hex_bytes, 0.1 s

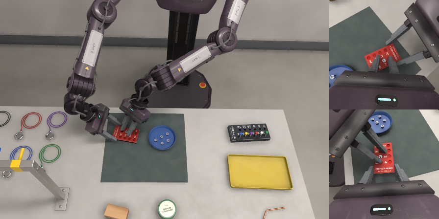R -158 976 529, 63 77 -11, -17 0 -98, 60. L -114 967 530, -37 82 -43, -76 0 65, 24. Camera 993, 3 84 55, 100 -4 0

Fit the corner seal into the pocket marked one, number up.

800800800800800800974800800800800800800FF9
